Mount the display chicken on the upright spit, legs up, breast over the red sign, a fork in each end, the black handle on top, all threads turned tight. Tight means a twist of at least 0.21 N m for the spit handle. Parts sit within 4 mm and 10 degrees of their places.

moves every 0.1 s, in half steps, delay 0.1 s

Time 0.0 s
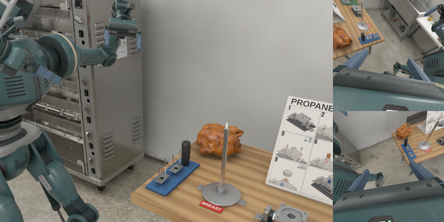C522 R420564468555563555572497431110e365587397 L461562559509559420404485478110e430588642

hold
B501501500
B502504499
B505508497
B507513496
B510517495
B512521494
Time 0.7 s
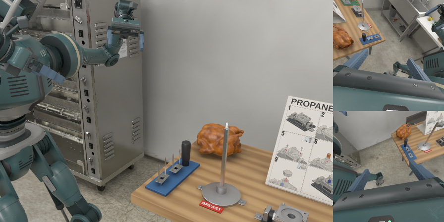C522 R423564470555563555572497430110e367587399 L464562560508559420403485479110e434588643

B514523493
B516526492
B517529491
B518532490
B520534490
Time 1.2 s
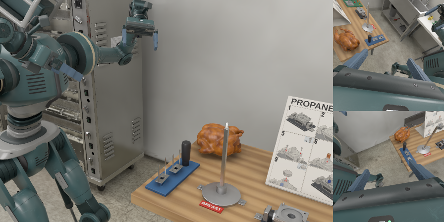C522 R435564476557563553570497428110e377587407 L478562565506559420403485482110e451588650

B521535489
B521536489
B521536489
B522537489
B522537488
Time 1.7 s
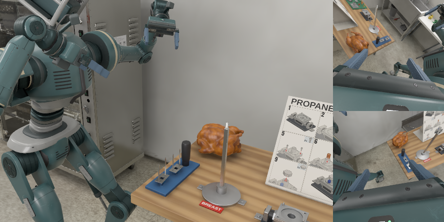C522 R452564485559563551567497425110e391587419 L499562573503559420402485486110e475588658

B521535489
B521534489
B520533490
B518531491
B516528492
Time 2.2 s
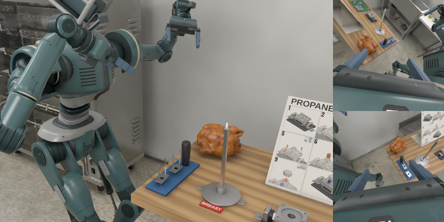C522 R470564494561563548563497423110e406587430 L520562579499559420402485490110e500588665

B515525492
B513522493
B511519494
B509515495
B506511497
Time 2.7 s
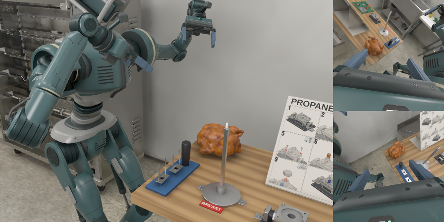C522 R482564499562563546561497421110e416587437 L535562583497559420401485493110e517588669

B504507498
hold
hold
hold
hold
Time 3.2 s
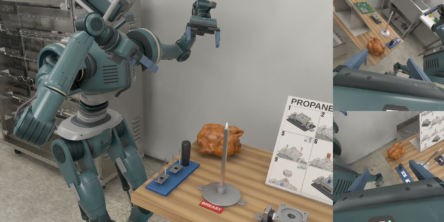C522 R485564500563563546561497420110e419587439 L539562583496559420401485493110e521588670

hold
hold
R500510500e500510500 L500508500e500510500
R500526500e500526500 L500526500e500526500
R500538500e500538500 L500538500e500538500
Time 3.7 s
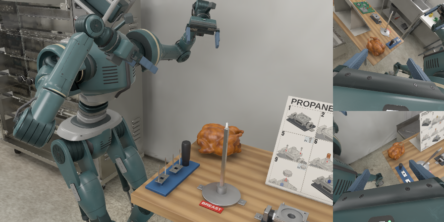C522 R485566500563563546561497421110e419588439 L539564583496559420401485493110e521589670

R500542500e500542500 L500542500e500542500
R500536500e502538499 L500538500e500538500
R500524500e503524500 L500524500e500524500
hold
hold
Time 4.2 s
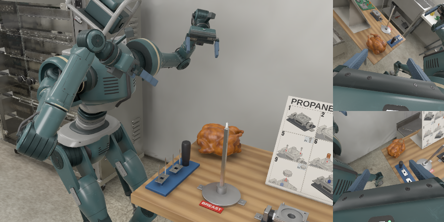C522 R485575500563563546561497420110e419598439 L539573583496559420401485493110e521599670

hold
hold
R502516487500496500460
R503536473498492501460
R504558456498488504460
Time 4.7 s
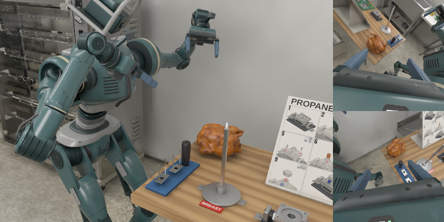C522 R485577498562563547562497422100e418599439 L539573583496559420401485493110e521599670

R506572447498484504460
R507580441497482503460
R507584441495482504460
R507586438495482504462
R507584438495482504500
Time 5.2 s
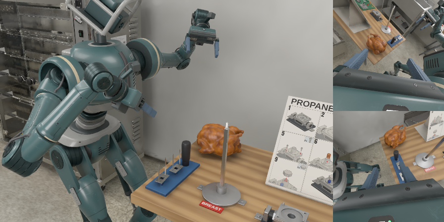C522 R487598483551566555574498433055e406612443 L539573583496559420401485493110e521599670

R507584438495482504500
R507584438497482505500
R507580441497482505500
R506574447495482504500
R504558459497486503500
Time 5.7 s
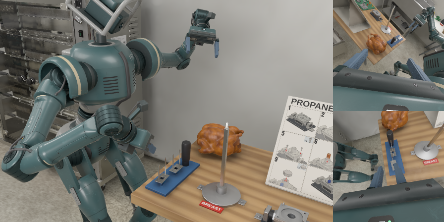C522 R489621466538569561585500447030e403618446 L539573583496559420401485493110e521599670

R502538472498492501500
R502518485
R502506496
hold
hold
R505510509
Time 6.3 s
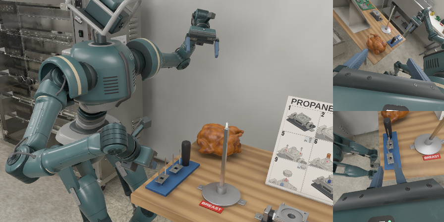C522 R489628461534570562587500451030e405620447 L539573583496559420401485493110e521599670

R514522519
R521534530498498501500
R525544534
R523540533
R518532527
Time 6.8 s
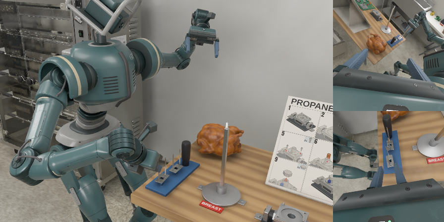C522 R494635467533571562588500452030e407624449 L539573583496559420401485493110e521599670

R513524521
R508516515
R504510507
hold
hold
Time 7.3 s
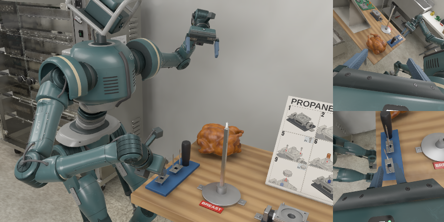C522 R497641472534571562588500452030e409627451 L539573583496559420401485493110e521599670

R500500500500500500470
hold
hold
hold
hold
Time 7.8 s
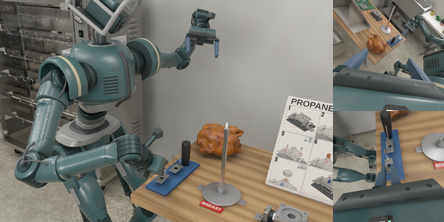C522 R497641472534571562588500452008e409627451 L539573583496559420401485493110e521599670

hold
hold
hold
R500478500e509500498
R503454500500502500500
R506434500504512505500
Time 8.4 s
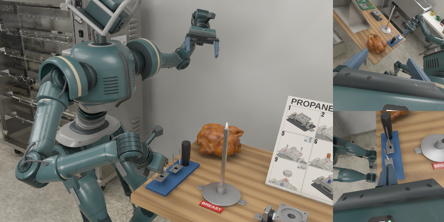C522 R497638472534571562588500452003e409627450 L539573583496559420401485493110e521599670

R506426500509520511500 L500500500
R508436501513526512500
R510452499513530512500
R510456499515532514500
R510458499513530515500
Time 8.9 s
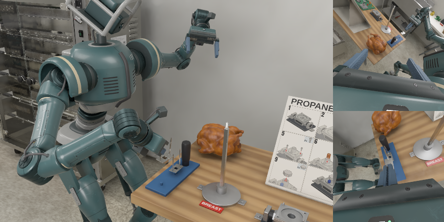C522 R499621472540569560574514434003e412622447 L539573583496559420401485493110e521599670

R511460498513530515500
R511462498513530515500
R510462499515532514500
R510462499515532514500
R509460498513530515500
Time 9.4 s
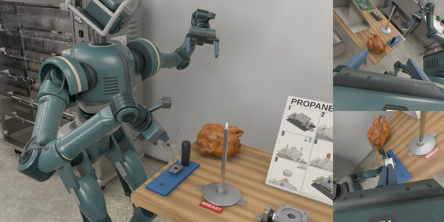C522 R502610472548568556548533419003e414617445 L539573583496559420401485493110e521599670

R510462499513530515500
R510462499513530515500
R510462499513530515500
R510462499512532514500
R511460498512532514500
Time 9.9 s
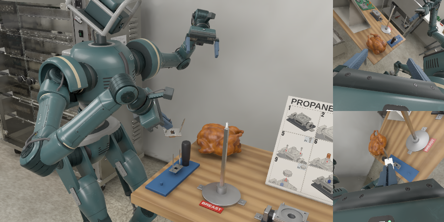C522 R505600471553568550518548414003e418612443 L539573583496559420401485493110e521599670

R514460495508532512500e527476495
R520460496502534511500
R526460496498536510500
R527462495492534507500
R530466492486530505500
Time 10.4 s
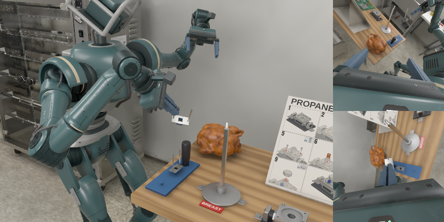C522 R510589470560573533484551415003e425604441 L539573583496559420401485493110e521599670

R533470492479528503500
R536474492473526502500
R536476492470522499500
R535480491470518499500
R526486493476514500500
